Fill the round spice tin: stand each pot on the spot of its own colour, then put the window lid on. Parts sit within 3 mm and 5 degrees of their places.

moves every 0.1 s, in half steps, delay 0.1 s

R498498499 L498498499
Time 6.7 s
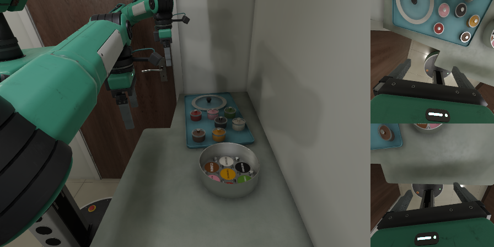C532 R457569371500600500511500401110e455526279 L477559466500600499510499400110e420517538

B502495500
B508484500
B515470500
B520458500
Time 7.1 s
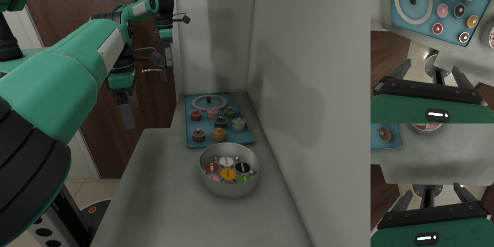C532 R459568368500600499511499401110e456526276 L479559464500600499510499400110e422517536

B522452500
B522453500
B518461500
B512474500
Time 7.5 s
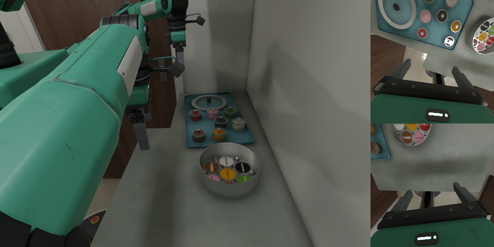C532 R471569347499600500511501401110e467526259 L491559443499600500510500400110e433517518

R492496510
hold
hold
hold
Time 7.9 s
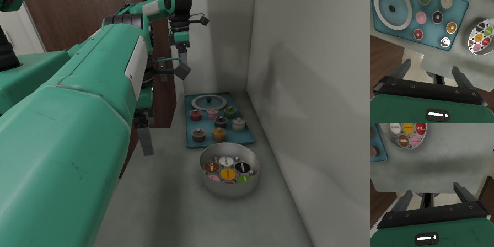C532 R473569345500600500511500401110e471526253 L493559440500600499510499400110e436517512

hold
hold
hold
hold
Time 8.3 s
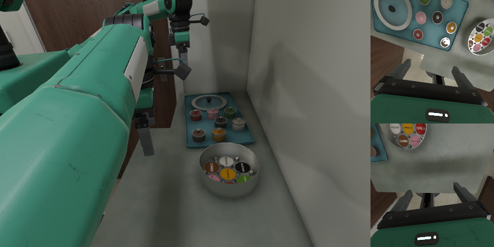C532 R473569344499600500511500401110e471526253 L493559440499600500510500400110e436517512

hold
hold
R498500495 L501502498500500500480
R498504478 L510514491500502500500
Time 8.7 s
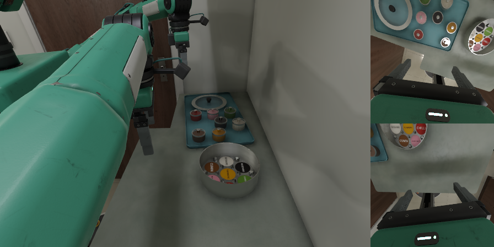C532 R473569345499600500511500401110e471526253 L493559440500600499510499400110e436517512

R498510456 L524532482500506500468
R498518428 L541554471500508500500
R497526409 L555570464500506500480
R496528400e421540416 L562580458501506498500e559526459
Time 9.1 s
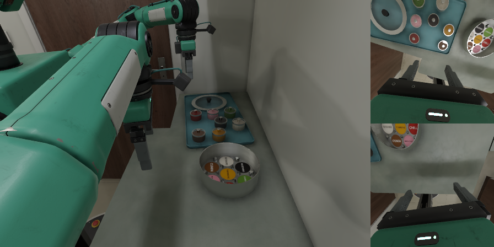C532 R473572334500600500511500401110e465530245 L500567436499600499506499400060e441519509

R496526402 L564582458501506498481e561528455
R494520416 L560582461501506498500e559532452
R496518434 L559586465501508498500e557538454
R499512454 L555590468501508498500e552542454
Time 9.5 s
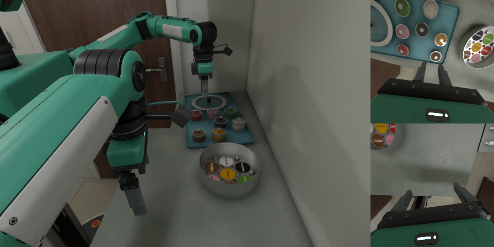C532 R472577314500600501511501401110e448539228 L513585427499600500501500400032e453525500

R499508470 L550594470500506500500e546546458
R497502486 L539592477498506499500e541548462
L528588483499506497500
L516570491499506497500
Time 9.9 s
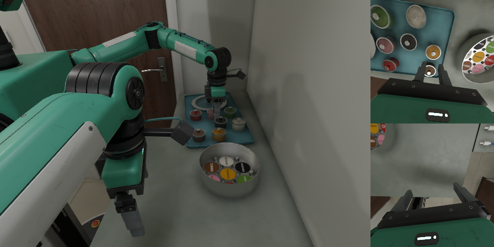C532 R472579309499600500511500401110e440542223 L523605421499600500496500400032e463534491

L509550495501508498500
R497498501 L503532499501508498500
L500522500501506498500
L497514501
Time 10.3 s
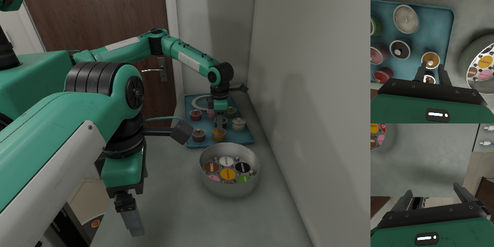C532 R472579309499600500511500401110e440542223 L525615420500600500491500400032e466541488

L497508501
L497504501
L499502502
hold
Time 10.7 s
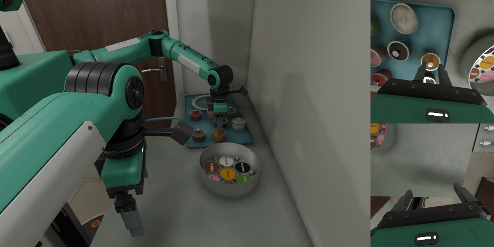C532 R472579309499600500511500401110e440542223 L525617420500600500491500400032e466542488

L497500501
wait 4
R497496503 L497496503
hold
hold
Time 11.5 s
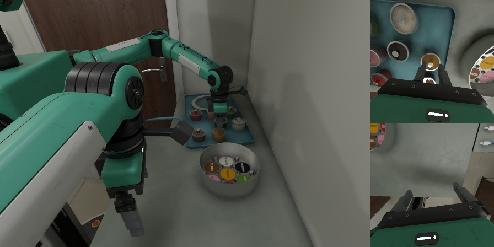C532 R472579309499600500511500401110e440542223 L525618420500600500491500400032e466542488

hold
L497506507
L497516512
L498518510
L499514504
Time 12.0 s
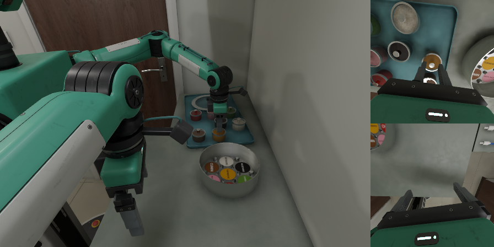C532 R472579309499600500511500401110e440542223 L525619421500600501491501400032e466543489

R496498500
hold
L497496501500500500469
L497498501
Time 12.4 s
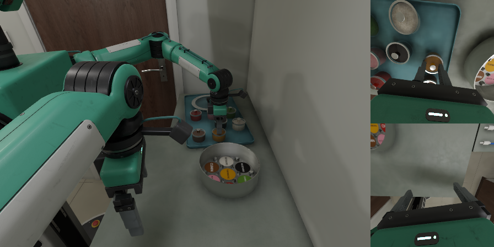C532 R472579309499600500511500401110e440542223 L525621421500600500491500400032e466544489

hold
hold
L497496501
L497484501e501490496
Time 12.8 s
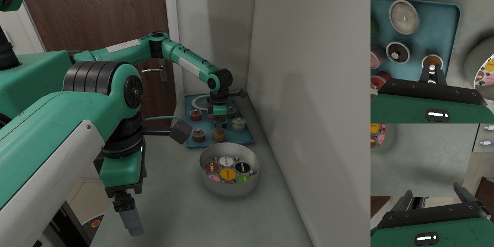C532 R472579309499600500511500401110e440542223 L525621421500600501491501400015e466544489

L499466497e500478496
L498440482
L497424464
L498422439
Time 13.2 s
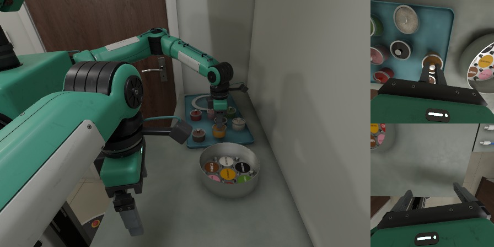C532 R472579309499600500511500401110e440542223 L525612419500600500491500400015e466540488

L499434420e527470442
L499450405e532478429
L499466399e532486423
L498482394e533496416
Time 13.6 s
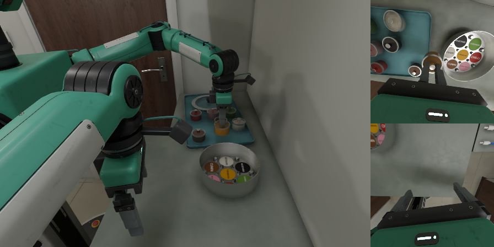C532 R472579309499600500511500401110e440542223 L525600401500600501491501400015e471534477

L498492394e530498413
L497500402e526506416
L497504415498500499500e520508426
L497506437e514508443
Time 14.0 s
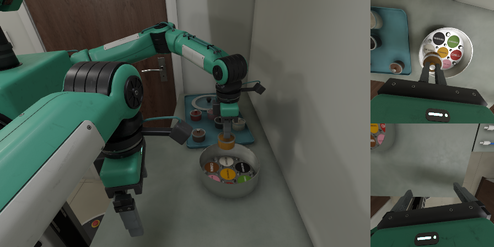C532 R472579309499600500511500401110e440542223 L525599380500600501491501400015e477533460

L498506456e511510455
L498506473e507508471
L500506485
L499504491
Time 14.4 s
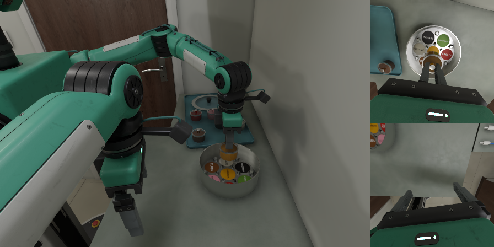C532 R472579309499600500511500401110e440542223 L525601371500600500491500400015e479534450

L498504495
L496504499
hold
hold
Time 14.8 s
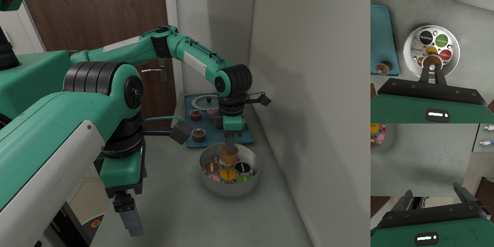C532 R472579309499600500511500401110e440542223 L525602369500600500491500400015e479535449

hold
L498512506
L499530508
L499552508
L500562506
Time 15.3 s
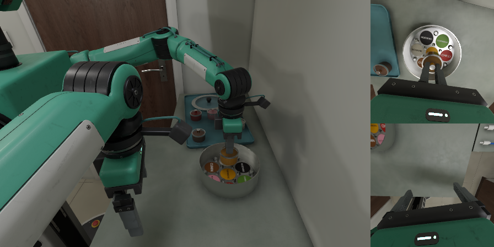C532 R472579309499600500511500401110e440542223 L525605370500600500491500400015e479537449

L499558504e505530493
L497544501
L496532500
L497522501
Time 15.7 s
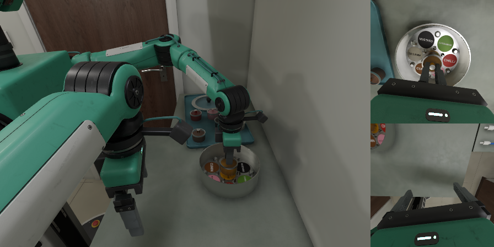C532 R472579309499600500511500401110e440542223 L526617371500600500491500400015e480543449

L499514502
L497508501
L497504501
hold
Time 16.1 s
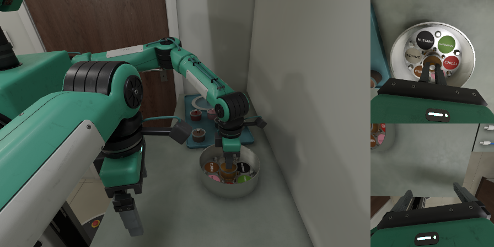C532 R472579309500600500511500401110e440542223 L526621370500600500491500400015e481545449

hold
R499498502 L497504501500500500516
hold
hold
hold
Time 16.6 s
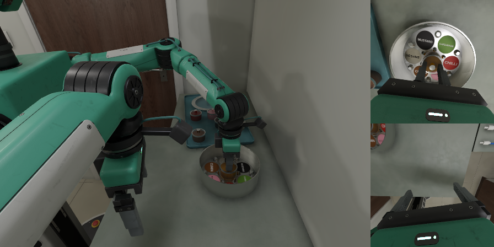C532 R472579309499600500511500401110e440542223 L526621370500600500491500400029e481545448

L497484503
L497462503
L492442514
L482432536e487456538
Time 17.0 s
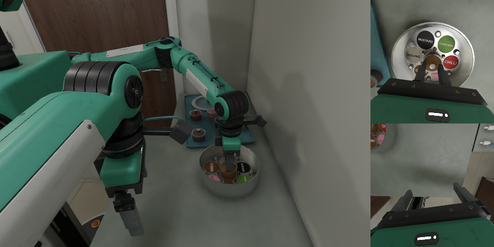C532 R472579309499600500511500401110e440542223 L526619371500600500491500400031e480544449

L471440564
L462466586
L458488597
L456498601e465492596
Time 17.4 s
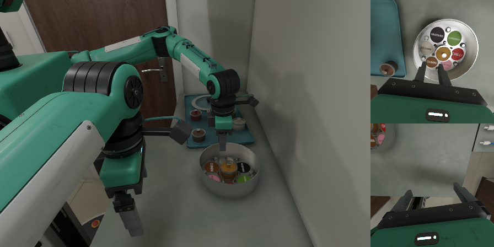C532 R472579309499600500511500401110e440542224 L520608382500600500491500400031e477536462

L456500601e460490592
L456502601
L456506597
L458514591
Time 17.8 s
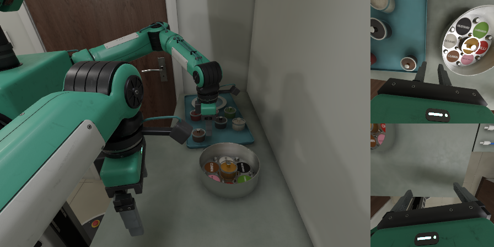C532 R472579309499600500511500401110e440542223 L512608403500600500491500400031e468534483

L466520575
L477524553e475512537
L485524533e486506520
L491522518
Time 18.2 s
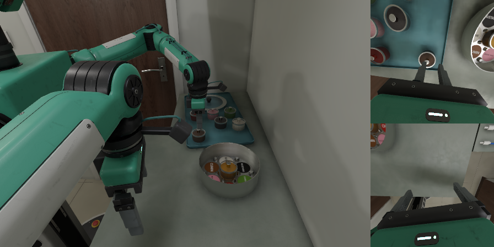C532 R472579309499600500511500401110e440542223 L505612419500600500491500400031e460537497

L494518509
L496512505
L497506503
L497502501
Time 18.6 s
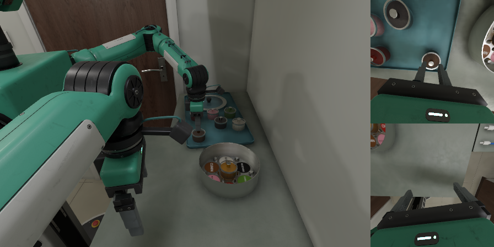C532 R472579309499600500511500401110e440542223 L504616421500600500491500400031e458538499

hold
hold
hold
L499512502
L500524504
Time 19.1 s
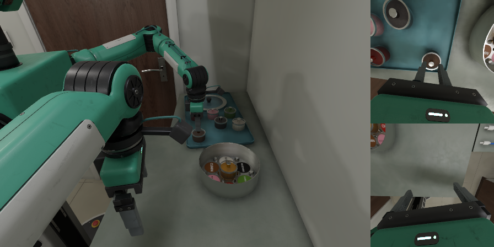C532 R472579309499600500511500401110e440542223 L504616421500600500491500400031e458538499

L500524504
L499514504
L497506501
L497502501
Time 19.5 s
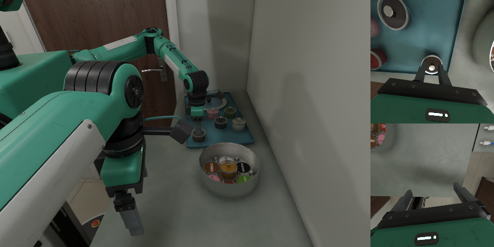C532 R472579309499600500511500401110e440542223 L504621422500600500491500400031e459541499

hold
L497500501500500500469
hold
L497498501
hold
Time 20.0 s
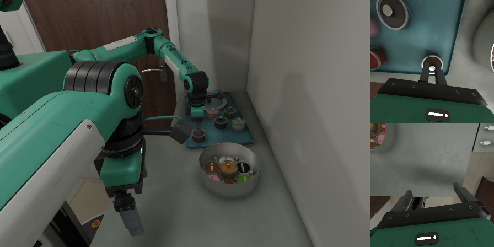C532 R472579309499600500511500401110e440542223 L504621422500600500491500400015e459541498

L499496502
L499482502
L499466497
L503446475
L508432452e521462463
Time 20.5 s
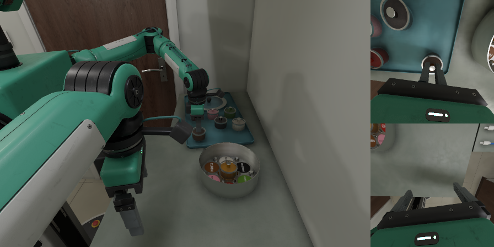C532 R472579309499600500511500401110e440542223 L504618422500600500491500400015e459540499

L513432428
L516438414
L518450406
L518460404e540480419
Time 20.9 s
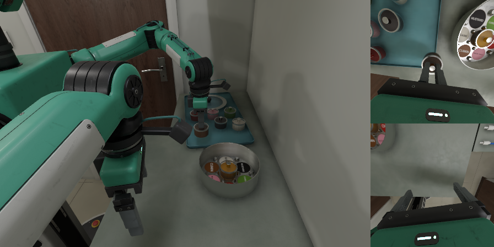C532 R472579309499600500511500401110e440542223 L507605408500600500491500400015e465533488

L518476406
L517488412
L512500432
L508504452
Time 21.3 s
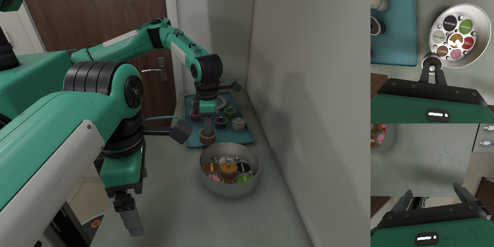C532 R472579309499600500511500401110e440542223 L511599388500600501491501400015e473530471

L505508470
L501510481
L499510491
L500508496
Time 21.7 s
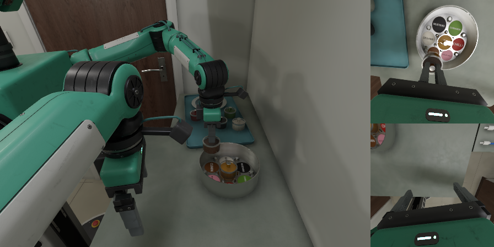C532 R472579309499600500511500401110e440542223 L513601380500600500491500400015e476532463

hold
L497500501
hold
hold
L499512504e501502498
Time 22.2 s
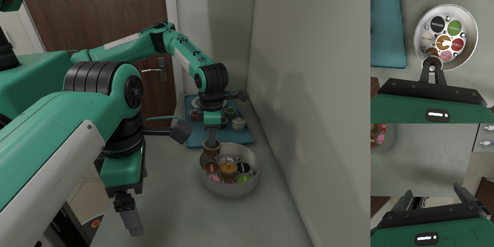C532 R472579309499600500511500401110e440542223 L513603379500600500491500400015e476533462

L498530506
L496550505
L497560503
L497556501
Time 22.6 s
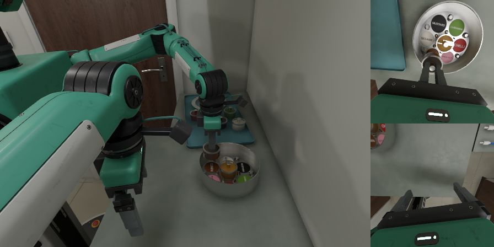C532 R472579309499600500511500401110e440542223 L513609380500600500491500400015e476535462

L499544502
L497530501
L497520501e502506494
L497514501e502504494
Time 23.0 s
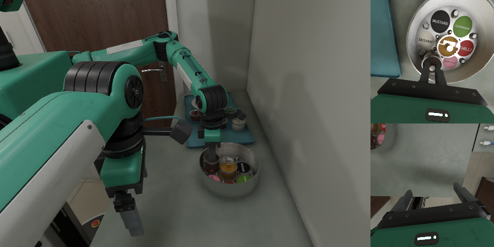C532 R472579309499600500511500401110e440542223 L513619380500600500491500400015e478541462

L499508502
hold
L497500501
hold
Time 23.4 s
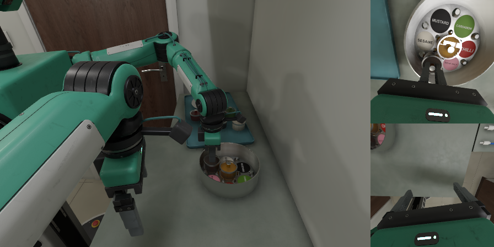C532 R472579309499600500511500401110e440542223 L513621380500600500491500400015e478542461

hold
L497500501500500500516
hold
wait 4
L497486503
